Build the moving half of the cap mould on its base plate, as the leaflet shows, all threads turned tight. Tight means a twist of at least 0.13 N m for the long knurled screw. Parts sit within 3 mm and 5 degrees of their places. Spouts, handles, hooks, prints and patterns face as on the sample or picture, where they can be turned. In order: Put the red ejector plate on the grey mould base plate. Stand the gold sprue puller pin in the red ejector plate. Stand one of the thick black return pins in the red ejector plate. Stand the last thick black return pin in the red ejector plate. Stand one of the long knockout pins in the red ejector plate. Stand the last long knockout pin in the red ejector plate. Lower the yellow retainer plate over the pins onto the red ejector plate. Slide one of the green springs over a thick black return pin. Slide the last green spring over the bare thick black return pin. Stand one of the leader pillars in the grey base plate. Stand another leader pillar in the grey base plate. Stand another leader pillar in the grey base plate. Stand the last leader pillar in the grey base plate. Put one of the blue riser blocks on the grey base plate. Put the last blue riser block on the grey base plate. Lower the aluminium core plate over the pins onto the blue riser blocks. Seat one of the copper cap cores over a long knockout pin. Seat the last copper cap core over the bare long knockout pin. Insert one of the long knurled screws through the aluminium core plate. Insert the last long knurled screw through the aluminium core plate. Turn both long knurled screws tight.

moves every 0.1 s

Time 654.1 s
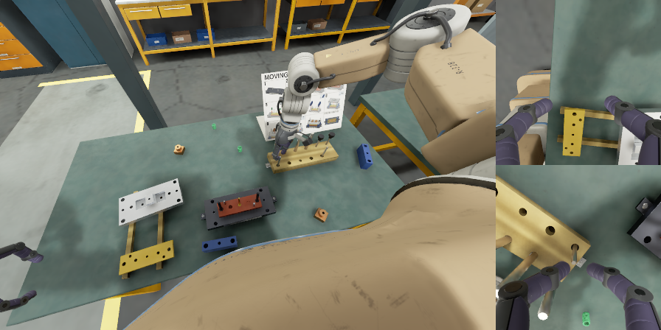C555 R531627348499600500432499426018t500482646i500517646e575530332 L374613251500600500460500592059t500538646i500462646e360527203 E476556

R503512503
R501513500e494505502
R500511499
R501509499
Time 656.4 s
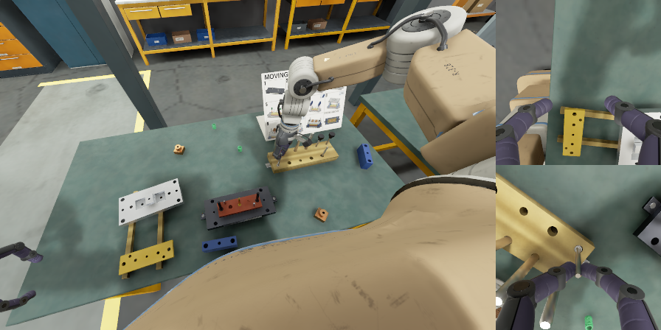C555 R531628348499600500433500426002t500490645i500509646e575530332 L374613251500600500460500592059t500538646i500462646e360527203 E476556

R485485483502497501500i500483492
R473492471504495502500
R466495463505494503500
R463496461505494503500e469498503
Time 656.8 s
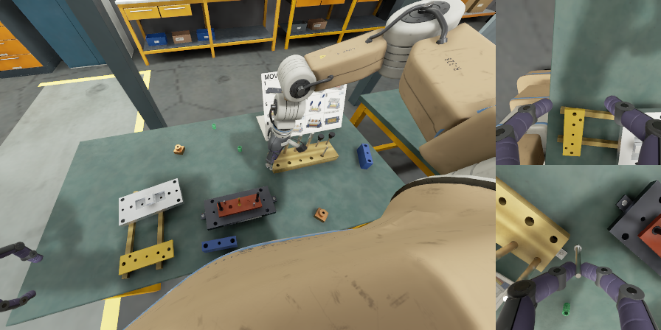C555 R521623338497600506438502422002t500490646i500509646e570528333 L374613251500600500460500592059t500538646i500462646e360527203 E476556

R462496459505493504500e461498501
R461495460505493504500
R462495461505494505500
R463496461505494505500
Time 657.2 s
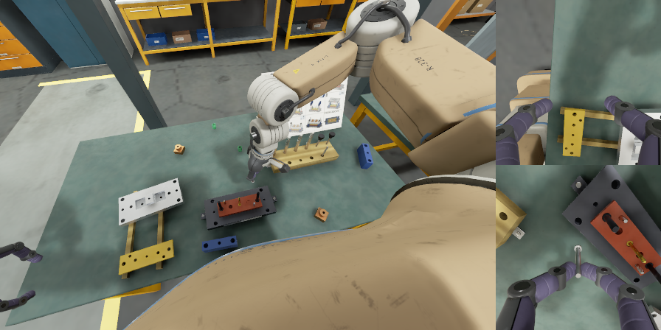C555 R503622321490599514445506416002t500490646i500509646e551528332 L374613251500600500460500592059t500538646i500462646e360527203 E476556

R466498461504494504500
R470500461503494504500e452502485
R476501465503495504500e458495483
R483503471502496503500e464494482
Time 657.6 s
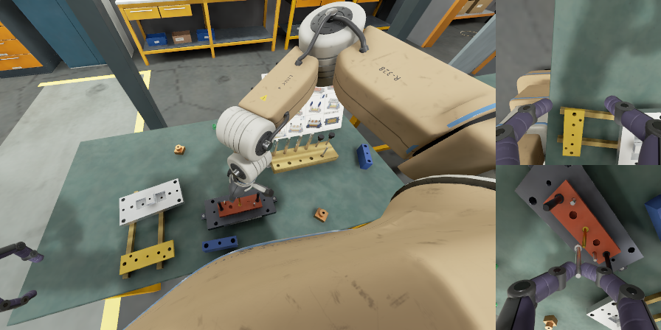C555 R489623305484597518452508413002t500490646i500509646e531528327 L374614251500600500460500592059t500538646i500462646e360527204 E476556

R491507481501497502500e479502489
R498508491
R501505497
hold
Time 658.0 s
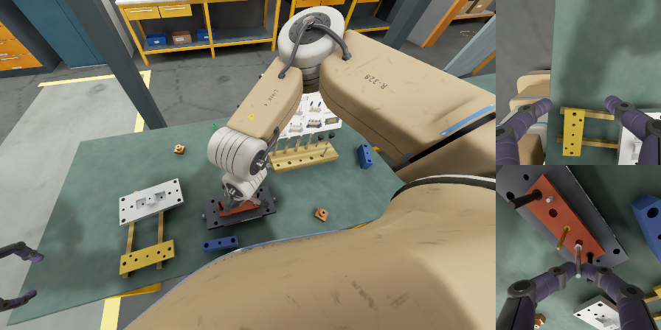C555 R486626300482597519454508411002t500490646i500509646e525529324 L374613251500600500460500592059t500538646i500462646e360527204 E476556

hold
R501498499
R501499499
R502504499501500501500
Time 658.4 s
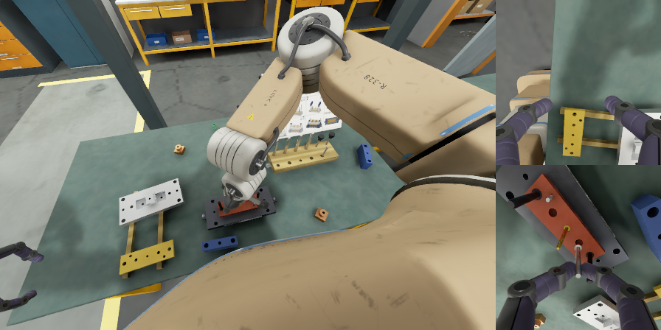C555 R486626300482597518454508411002t500490646i500509646e525530323 L374613251500600500460500592059t500538646i500462646e360527204 E476556

R502508499
R502506499501500501500
R502503499
R502501498
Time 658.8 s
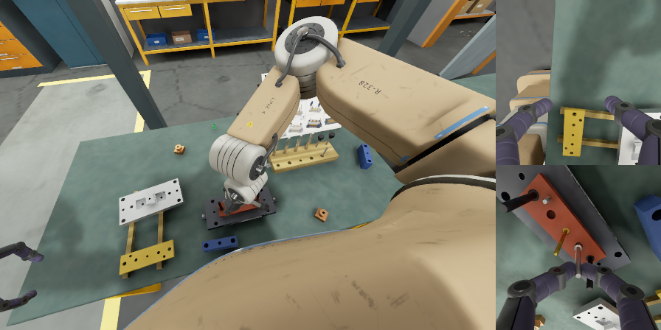C555 R486629300480596520454509411002t500490646i500509646e524532323 L374613251500600500460500592059t500538646i500462646e360527204 E476556

R502500498
R503500498
R503500499499500499500
R499499503495500495500
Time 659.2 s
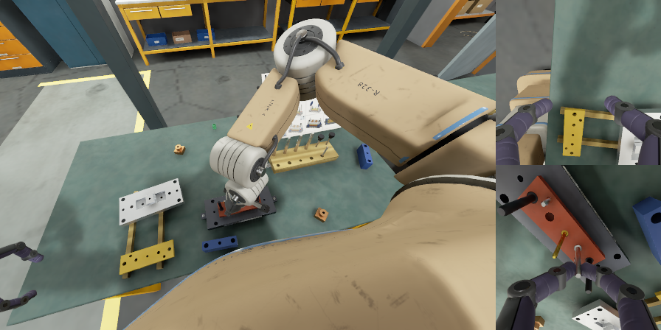C555 R486629300481596519454509411002t500490646i500509646e524533323 L374613251500600500460500592059t500538646i500462646e360527204 E476556

R494498507490500491500
R491499509488500489500
R492499509488500489500
R495499504493500494500
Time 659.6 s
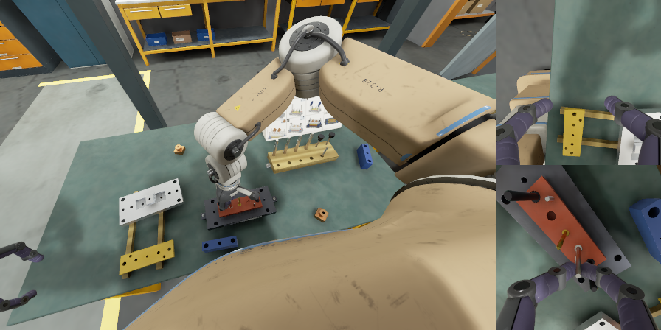C555 R483630303496600503455501411002t500490646i500509646e525532324 L374613251500600500460500592059t500538646i500462646e360527204 E476556

R500499501498500498500
hold
hold
hold
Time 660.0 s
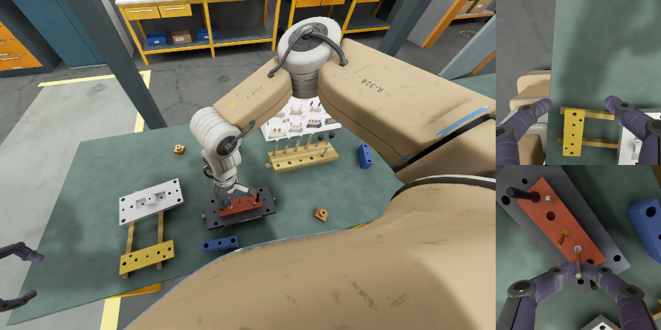C555 R483630303498600501455500411002t500490646i500509646e525532324 L374613251500600500460500592059t500538646i500462646e360527204 E476556

hold
hold
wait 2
Rt500506497i500491496
Rt500501500i500499500
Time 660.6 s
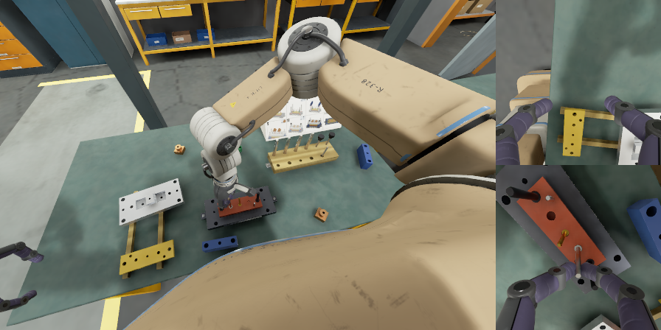C555 R483630303498600501455500411003t500490646i500509646e525532324 L374613251500600500460500592059t500538646i500462646e360527204 E476556

Rt500498500i500502500
Rt500496500i500504500
Rt500493500i500507500
Rt500493500i500507500
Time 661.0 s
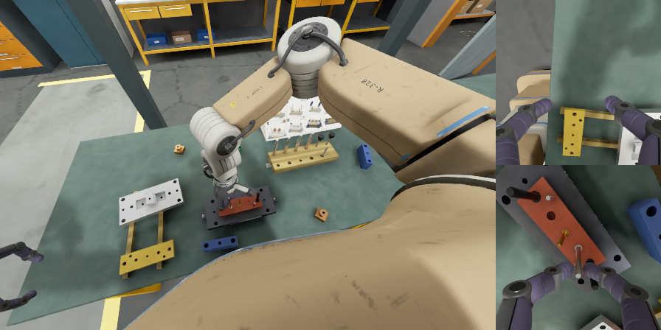C555 R483630303498600501455500411013t500484646i500514646e525532324 L374613251500600500460500592059t500538646i500462646e360527204 E476556

Rt500496500i500505500
Ri500502500
hold
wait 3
R502494500
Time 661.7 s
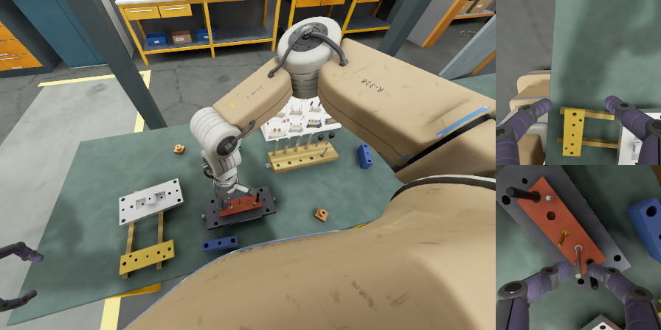C555 R483629303498600501455500411019t500482646i500517646e525532324 L374613251500600500460500592059t500538646i500462646e360527204 E476556

R502485500
R502479500
R502476500
R511482505
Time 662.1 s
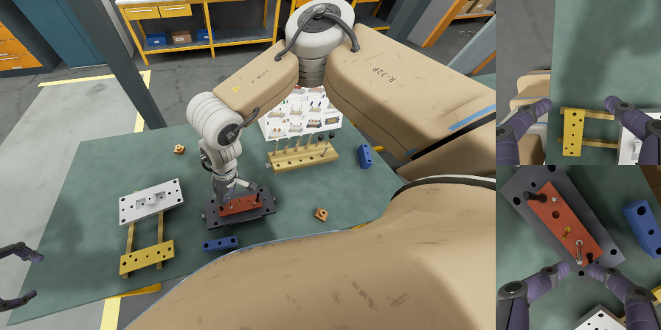C555 R484621304498600501455500411019t500482646i500517646e527527324 L374613251500600500460500592059t500538646i500462646e360527204 E476556

R526491514
R538499521e537495516
R545502525e541496514
R547503527
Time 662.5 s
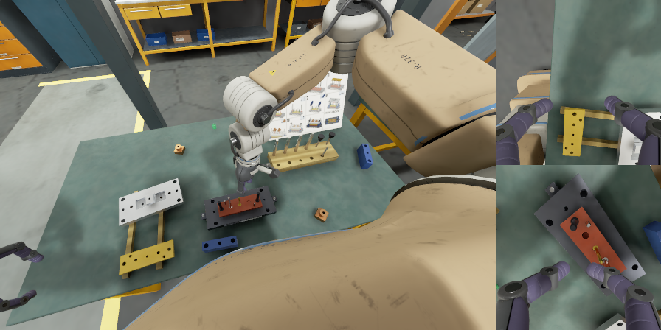C555 R500621313498600501455500411019t500482646i500517646e542524330 L374613251500600500460500592059t500538646i500462646e360527203 E476556

R547503527
R547503526500500499500
R547502527
R547502527
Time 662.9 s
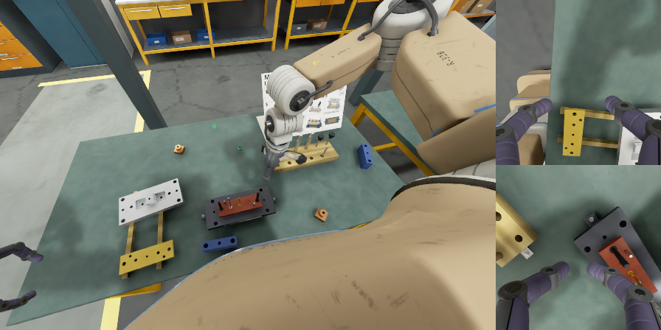C555 R520622325498600501455500411019t500482646i500517646e564525333 L374613251500600500460500592059t500538646i500462646e360527203 E476556

R548503527500500499500e546499495
R548503527
R547502527
R548502528e542509487
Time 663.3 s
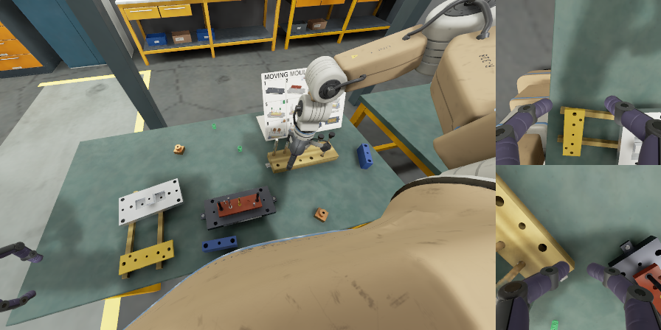C555 R541624337498600500455500411019t500482646i500517646e585525329 L374613251500600500460500592059t500538646i500462646e360527203 E476556

R547501527
R548501527500499499500
R547501527
R545501526
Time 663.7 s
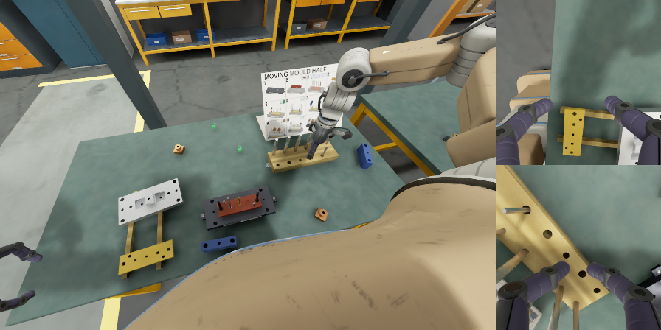C555 R562624349499600500456499410019t500482646i500517646e599528322 L374612251500600500460500592059t500538646i500462646e360527203 E476556

R545501526
R541501523
R536501520
R528503516
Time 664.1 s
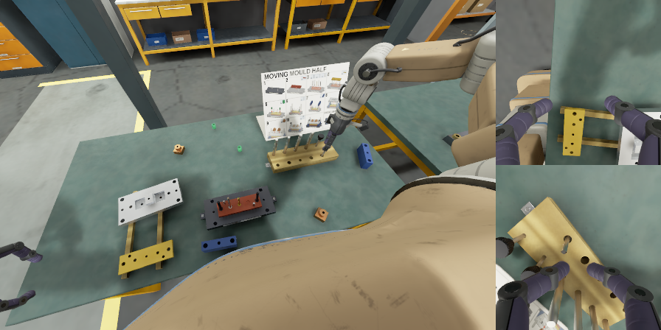C555 R579626359499600500456499410019t500482646i500517646e604529319 L374612251500600500460500592059t500538646i500462646e360527203 E476556

R518506510
R509509504
R503513501
R500513500
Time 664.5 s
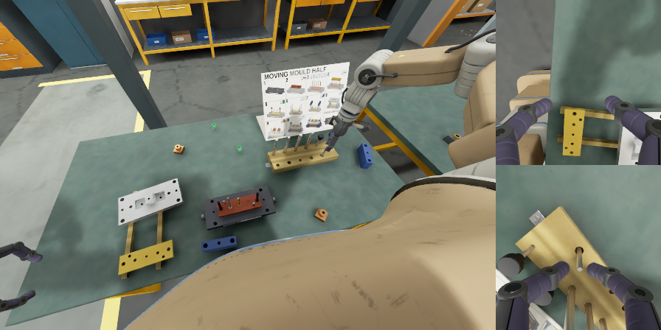C555 R582631361499600500456500410019t500482646i500517646e604532319 L374612251500600500460500592059t500538646i500462646e360527203 E476556

R500512499
R500508499
R500503498
hold
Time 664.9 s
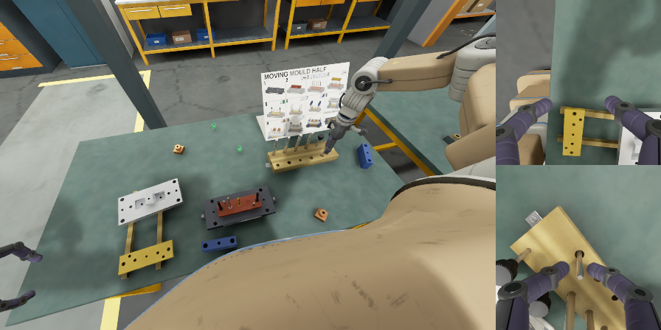C555 R582634361499600500456500410019t500482646i500517646e603534320 L374612251500600500460500592059t500538646i500462646e360527203 E476556

hold
R500498499
hold
R500498499
R499498499
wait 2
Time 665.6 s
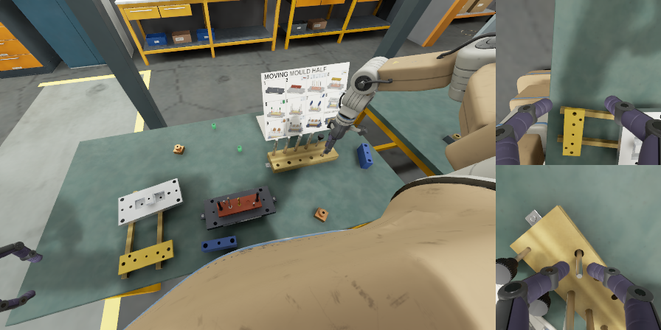C555 R582634361499600500456500410019t500482646i500517646e603534320 L374612251500600500460500592059t500538646i500462646e360527203 E476556

hold
R500498498500500499500t500505500i500495500
hold
Rt500505500
Rt500505500i500495500
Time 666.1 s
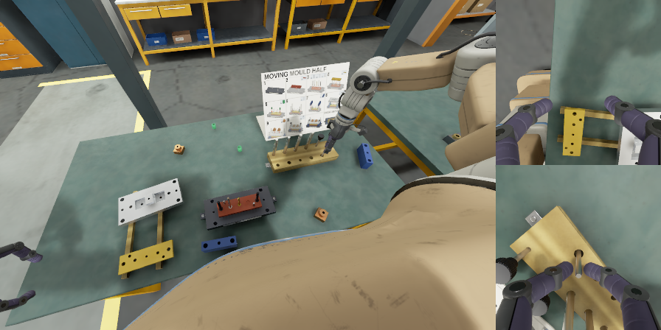C555 R582634361500600500456500410010t500487646i500513647e603533320 L374612251500600500460500592059t500538646i500462646e360527203 E476556

Rt500505500i500495500
Rt500505500i500495500
Rt500501499i500498499
Rt500504498i500493497
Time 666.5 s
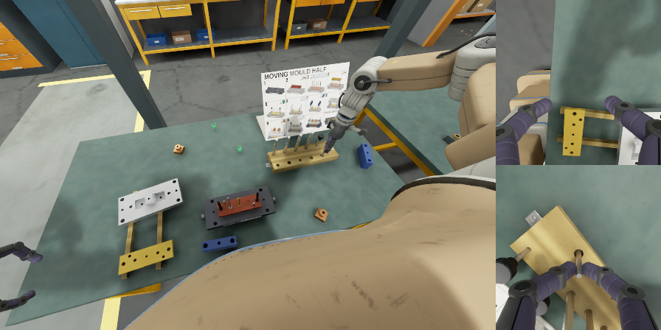C555 R582634361500600500456500410004t500490646i500511647e603533320 L374612251500600500460500592059t500538646i500462646e360527203 E476556

R500499499t500506497i500490495
hold
R500497499t500508497i500488495
R500489499t500512495i500483492
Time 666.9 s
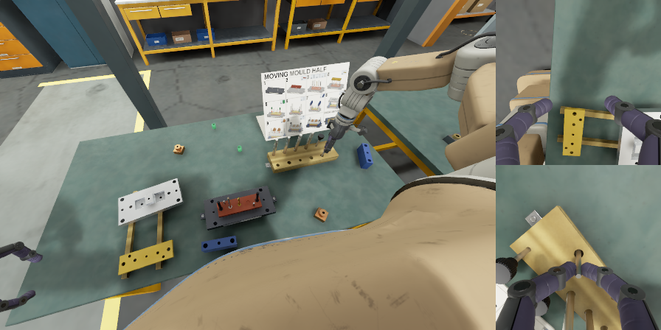C555 R582634361500600500456500410003t500490646i500510646e603533320 L374612251500600500460500592059t500538646i500462646e360527203 E476556

R500481499t500512494i500482491
R499477498t500512494
R496478495499501500500i500481491
R485484486498501500500
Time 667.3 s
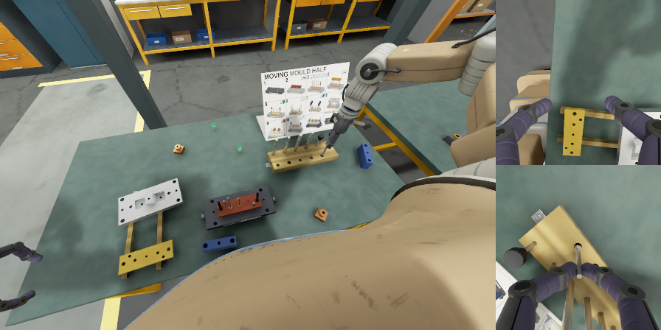C555 R581625360500600500455500411002t500491645i500510646e605530319 L374612251500600500460500592059t500538646i500462646e360527203 E476556

R473491477497500501500
R464493472497500501500
R459493470497500501500
R457494470496500501500
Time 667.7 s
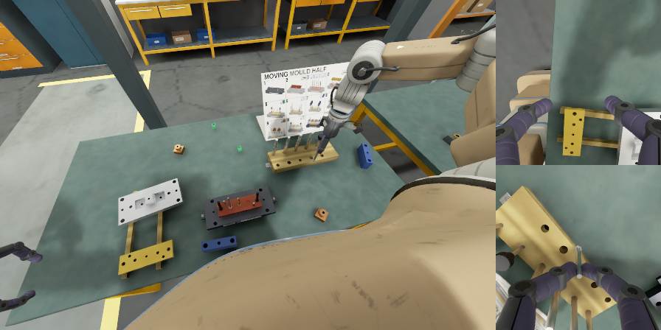C555 R566622349499600497455496411002t500491645i500510646e603529320 L374612251500600500460500592059t500538646i500462646e360527203 E476556

R456494471495500501500
R454495473495500502500e473496515
R452496475496500502500e470496516
R453497477496500502500e467498515
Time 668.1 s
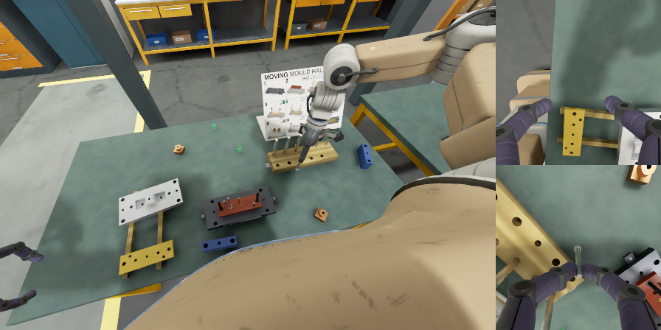C555 R546621338498600491455491411002t500491645i500510646e592528326 L374613251500600500460500592059t500538646i500462646e360527203 E476556

R452498478495500502500
R453500480495500502500
R452501480496500502500
R453501480496500502500
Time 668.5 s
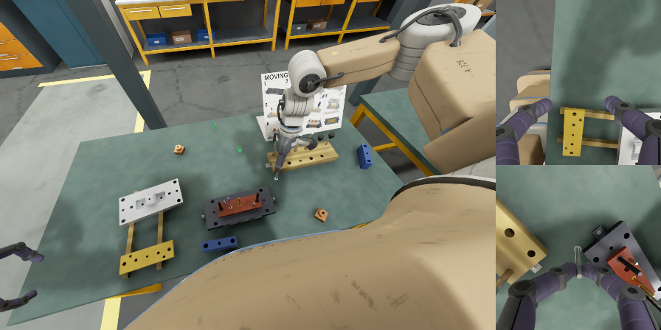C555 R524622329496599484455484412002t500491645i500510646e575530332 L374613251500600500460500592059t500538646i500462646e360527203 E476556

R454502478496500502500
R459502475496500502500
R463501473496500502500e466504501
R474501472497500502500
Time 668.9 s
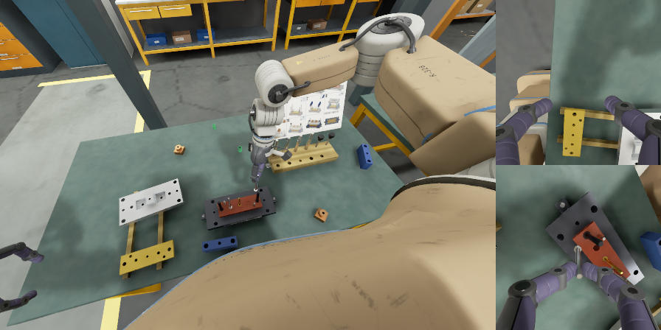C555 R505623319494597478456477413002t500491645i500510646e559533333 L374614251500600500460500592059t500538646i500462646e360527203 E476556

R485502475498499501500
R494505483498499501500
R499507491
R501504496
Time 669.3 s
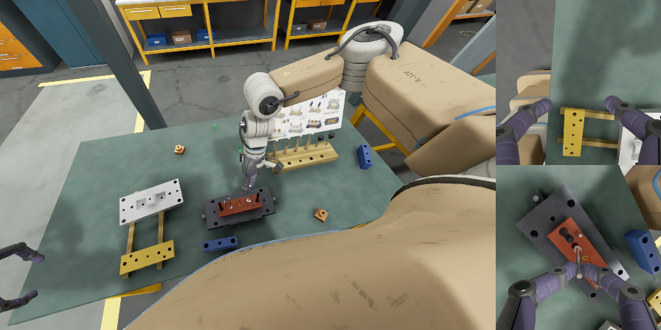C555 R500626311493597475457475413002t500491645i500510646e555536333 L374614251500600500460500592059t500538646i500462646e360527204 E476556

hold
R501499499
hold
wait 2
R502499500
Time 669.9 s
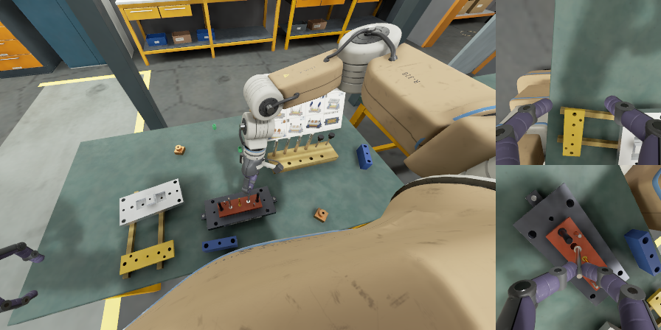C555 R500626311493597475457475413002t500491645i500510646e554536333 L374614251500600500460500592059t500538646i500462646e360527203 E476556

R503500500
hold
hold
hold
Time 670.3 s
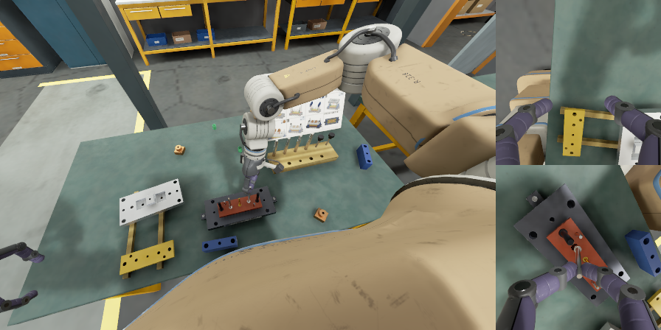C555 R501626311493597475457475413002t500491645i500510646e555536333 L374614251500600500460500592059t500538646i500462646e360527203 E476556

R502504500499500501500
R502508501498500501500
R502507501
R502503500
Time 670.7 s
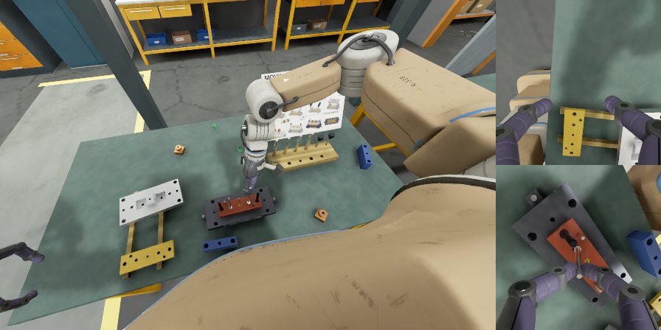C555 R501629312492596474457473414002t500491645i500510646e555538333 L374614251500600500460500592059t500538646i500462646e360527203 E476556

R502501500
R502500501
R502500501
hold
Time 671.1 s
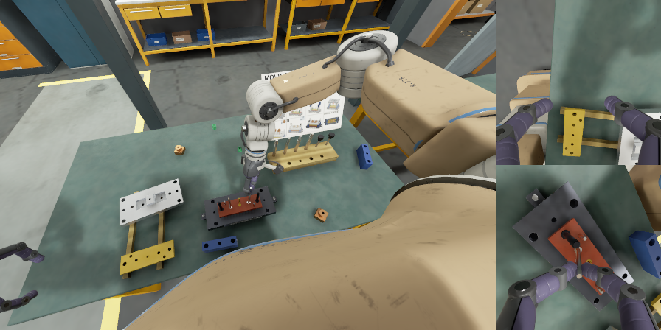C555 R501630312492596474457473414002t500491645i500510646e555539333 L374614251500600500460500592059t500538646i500462646e360527203 E476556

R500499495506501498500
R498498489514501496500
R497499486517500495500
R498500487515499496500
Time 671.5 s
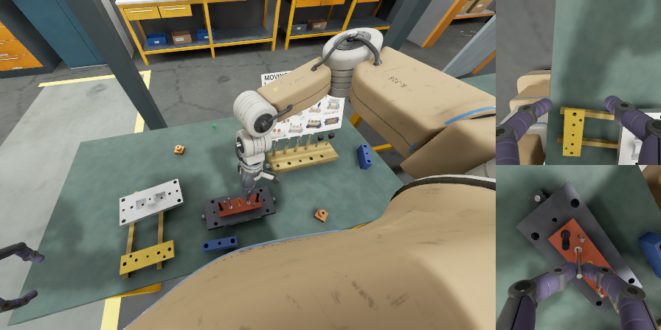C555 R500630308498600493456492411002t500491645i500510646e548538332 L374614251500600500460500592059t500538646i500462646e360527203 E476556

R499499492510499498500
R501499497503500499500
hold
R502499500
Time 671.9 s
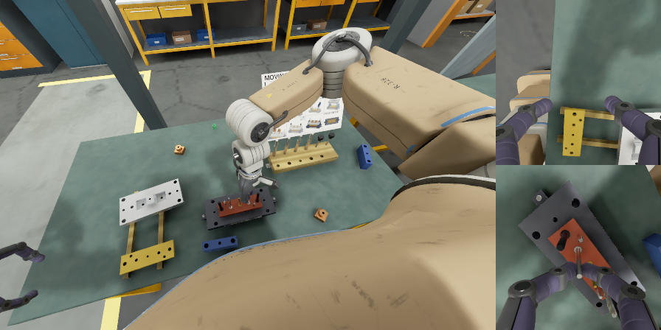C555 R500630307499600498456498410002t500491645i500510646e542537331 L374614251500600500460500592059t500538646i500462646e360527204 E476556

Rt500509496i500486494
Rt500503499i500495498
Rt500499500i500501500
Rt500497500i500503500
Rt500495500i500505500
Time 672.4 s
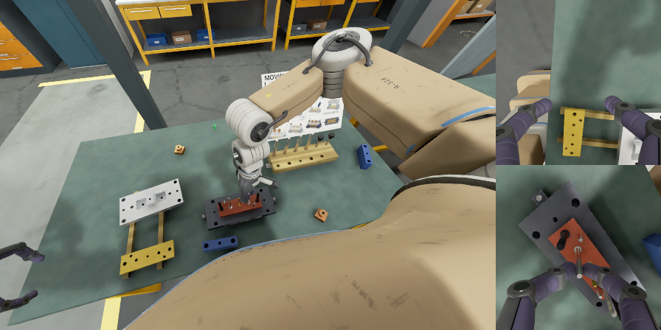C555 R500630307499600498456498410006t500489646i500512647e542537331 L374614251500600500460500592059t500538646i500462646e360527204 E476556

Rt500493500i500506500
hold
hold
Ri500501500
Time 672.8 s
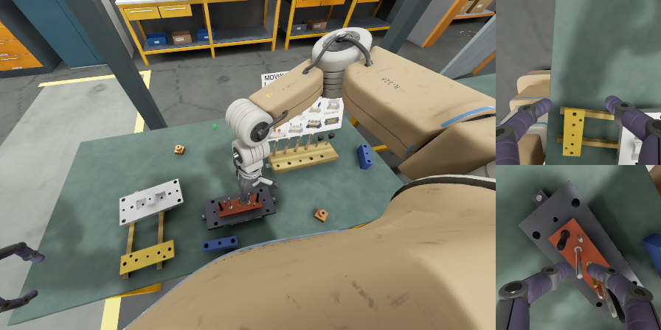C555 R500630307499600498456498410018t500482646i500517647e542537331 L374614251500600500460500592059t500538646i500462646e360527204 E476556

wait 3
R502497499
R502490499
R501483500
R501478500e500477500
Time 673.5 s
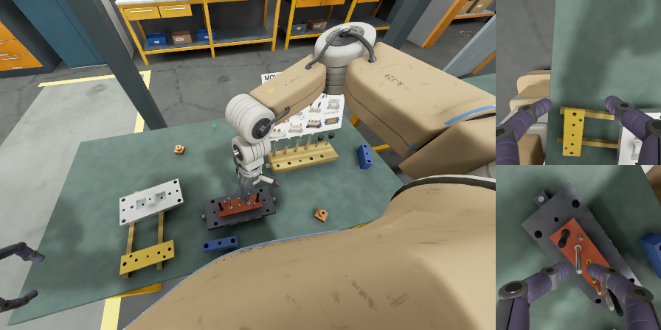C555 R500627307499600498456498410018t500482646i500517647e543535331 L374614251500600500460500592059t500538646i500462646e360527203 E476556

R504477500e501471499
R516483505
R530489511500500500500
R541493517
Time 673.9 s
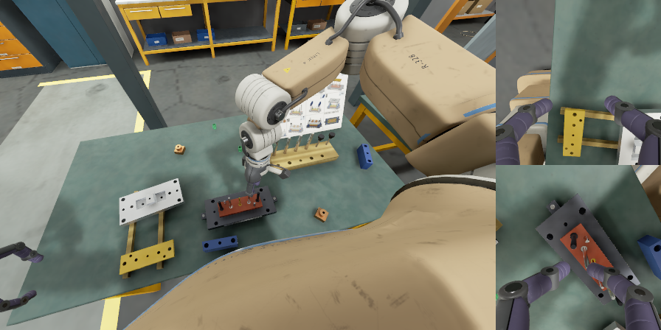C555 R506619310499600498456498410018t500482646i500517647e550525332 L374613251500600500460500592059t500538646i500462646e361527204 E476556

R546495519
R547495519501500499500
R548494519e551494496
R547494519e551494491
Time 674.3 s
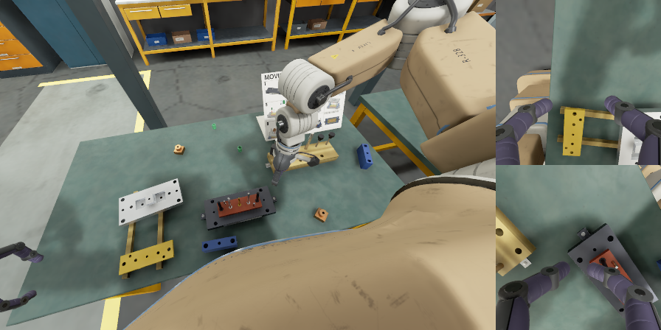C555 R526617318499600499456499410018t500482646i500517647e572523332 L374613251500600500460500592059t500538646i500462646e360527203 E476556

R548494519
R548494519
R548494520501500499500
R546494519
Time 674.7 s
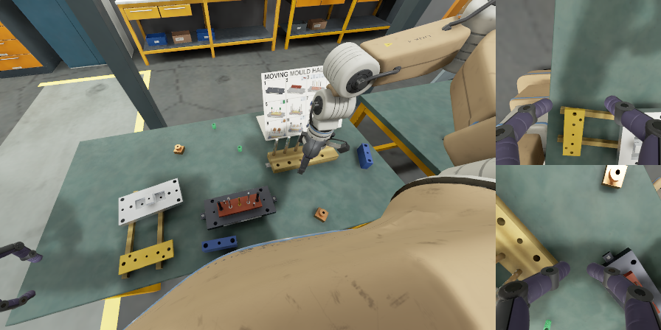C555 R547614327499600499456499410018t500482646i500517647e596523324 L374613251500600500460500592059t500538646i500462646e360527203 E476556

R542494517
R536495514
R529496511
R521498508501500499500e512501491
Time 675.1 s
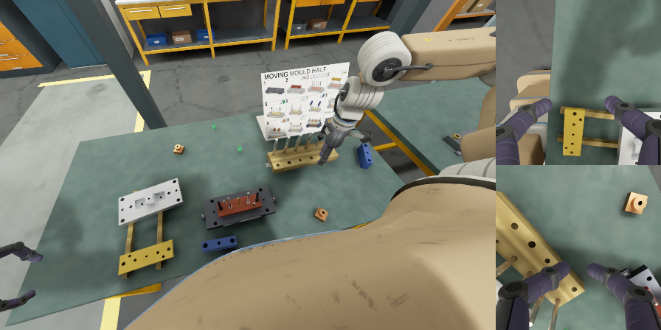C555 R563612334499600499456499410018t500482646i500517647e609526315 L374612251500600500460500592059t500538646i500462646e360527203 E476556

R513500505e505500496
R506500502e502500499
Re499500501
hold
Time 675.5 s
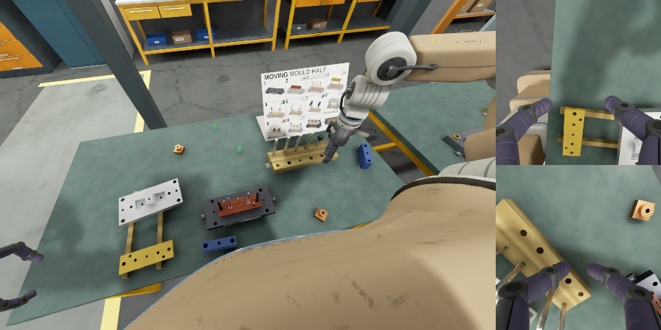C555 R566613335500600500456500410018t500482646i500517647e611526313 L374613251500600500460500592059t500538646i500462646e360527203 E476556

hold
hold
R501499499
B499497500
B498487500
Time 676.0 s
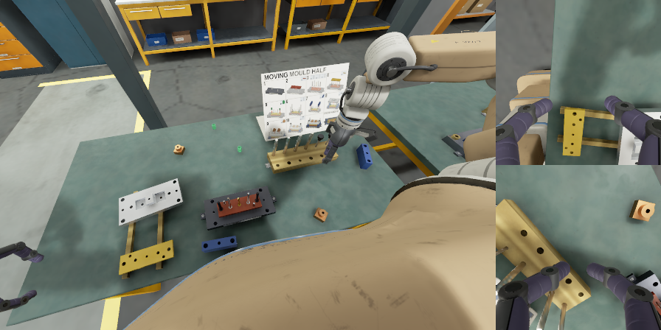C555 R566613335500600500456500410018t500482646i500517647e611526313 L374613251500600500460500592059t500538646i500462646e360527203 E476556

B495474500
B493463500
B492454500
B491450499
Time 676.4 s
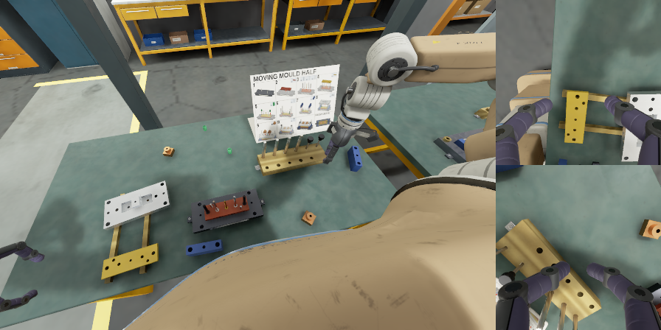C555 R567613335500600500456500410018t500482646i500517647e612527313 L375613252500600500460500592059t500538646i500462646e360527204 E476556

B490450499
B491455500
B493462500
B495474499
